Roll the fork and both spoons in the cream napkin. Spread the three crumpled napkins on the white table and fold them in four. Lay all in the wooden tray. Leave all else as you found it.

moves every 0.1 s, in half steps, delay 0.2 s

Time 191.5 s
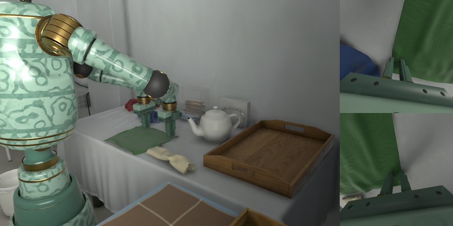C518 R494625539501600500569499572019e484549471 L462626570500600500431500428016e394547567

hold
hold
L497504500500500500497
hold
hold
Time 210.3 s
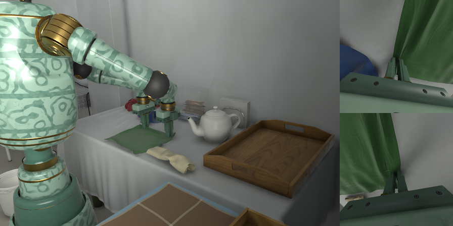C518 R492625539500600500569500572008e484549470 L461626569500600500431500428009e392548569

R500504500499500501497 L499504501500500500497
hold
R500504500500500500505 L499504501500500500505
hold
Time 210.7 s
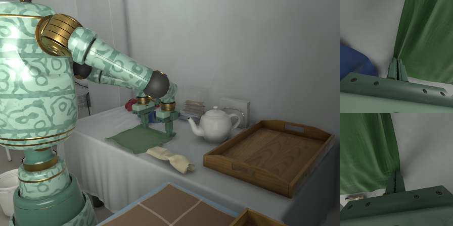C518 R492625539500600500569500572002e484549470 L461626569500600500431500428002e392548569

R499504499500500500495 L500504503500500500495
hold
hold
hold
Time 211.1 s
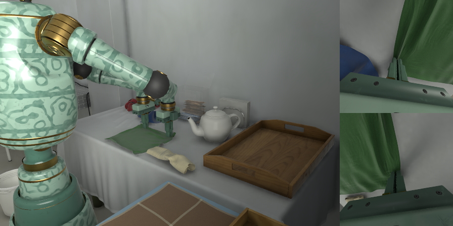C518 R492625539500600500569500572004e484549470 L461626569500600500431500428002e392548569

L499504501
hold
hold
hold
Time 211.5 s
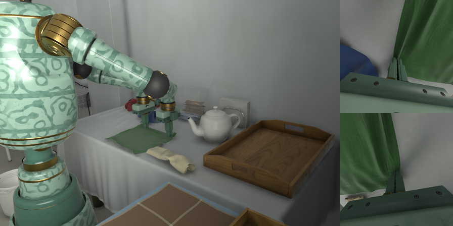C518 R492625539500600500569500572001e484549470 L461626569500600500431500428002e392548568

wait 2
R499498499 L497498500
R497492497500500500500 L496490499503500500500
R496480496503500497500 L494478497504500498500
R493470493 L493470493503500497500
R491466492503500497500 L490466490503500497500
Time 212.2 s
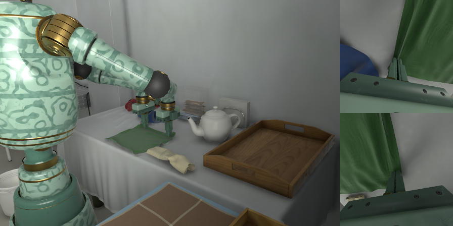C518 R492624538500600500569500572001e484549470 L461625569501600501431501428002e391549570

R489464492504500496500 L489464492504500496500
R490466490504500496500 L488466489504500496500
R488470489506500497500 L487468488503500497500
R487474488506500497500 L488474486504500498500
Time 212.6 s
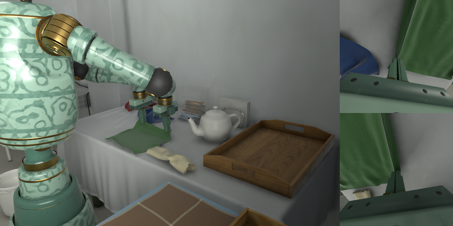C518 R490617537504600503569495572001e486546465 L459617567504600504431506428002e387550576

R484478485504500496500 L486478486506500497500e489498517
R481480482506500494500 L483480481504500496500
R480480481506500494500 L480480481504500496500
R477480478506500494500 L478480476506500494500
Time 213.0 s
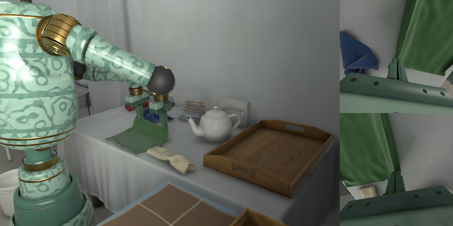C518 R487611534507599507569490572001e488544460 L456612564507599507431510428002e384551580

R477482475507500493500 L477482475506500494500
R477484475507500493500 L475484474506500497500
R477486475507500493500 L474488475506500497500
R475492476507500493500 L477492475506500494500
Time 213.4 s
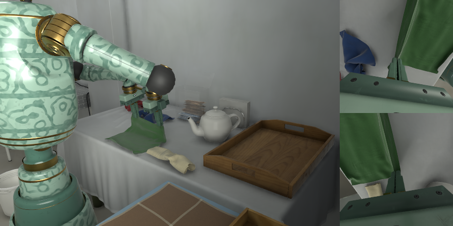C518 R482607529512599512568483571001e488542453 L451608559511599511432516429002e380552584

R475494476508500494500 L477494475506500494500
R477498475507500496500 L477498478507500496500
R477502475506500494500 L478502476506500497500
R477506475507500493500 L478506476504500496500
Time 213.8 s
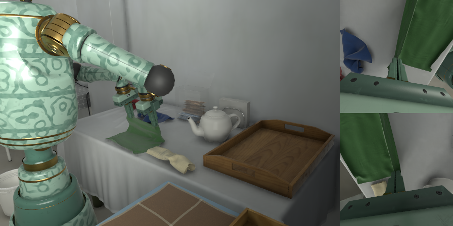C518 R477605524517597518567475570001e488542447 L446606554515598515432521429002e378554585

R477508478507500493500 L477508475506500494500
R477510478507500493500 L475510476506500494500
R477510478507500493500 L477512478507500496500
R477512478506500494500 L478514476506500497500
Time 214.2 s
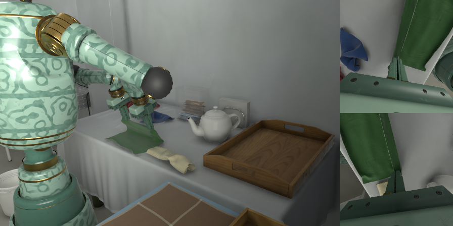C518 R473607519522595523566469568001e486542441 L442607549519596519433527430002e376556584

R478514476506500494500 L478514476504500496500
R480514478506500494500 L480514481504500496500
R481514482 L483514483503500497500
R483516483503500497500 L484516482
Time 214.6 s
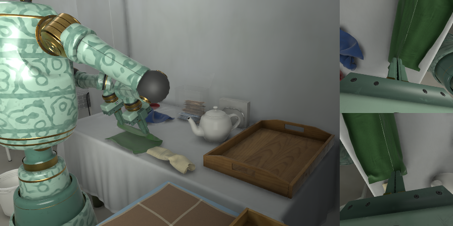C518 R468610514526593527564463567001e484544437 L437610544522595523434531431002e374559583

R483520483503500497500 L485518483501500499500
R483522483503500497500 L484522485
R483524483 L484524485501500499500
R484522485501500499500 L487522488
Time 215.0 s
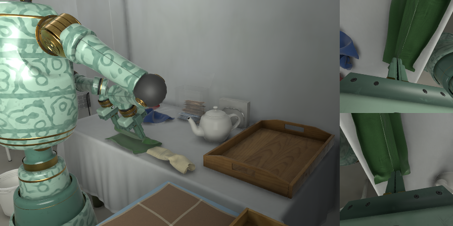C518 R464614511528592529564460566001e482545434 L434614540523594524435533432002e372561581

R487520488 L488520489
R490516490501500499500 L490518490
R494512494 L494512494
R497506497
